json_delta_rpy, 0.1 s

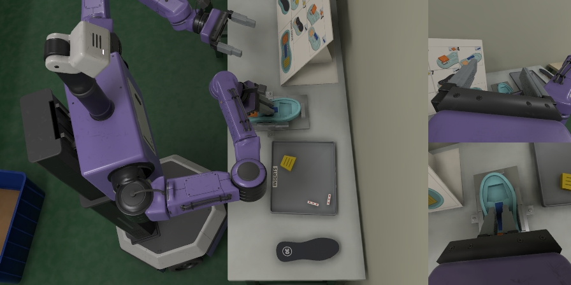R 505 11 848, 60 -18 -78, -29 -96 0, 16. L 483 143 1077, 76 -65 -11, -65 -76 -4, 94. Base. Camera 315 -665 2267, -1 40 -92, 95 -28 -13

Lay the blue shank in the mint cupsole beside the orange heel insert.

{"right": {"position": {"x": 0.1, "y": 0.1, "z": -0.4}, "rotation": {"roll": -0.1, "pitch": -0.5, "yaw": 0.0}, "grip": 0.33}}
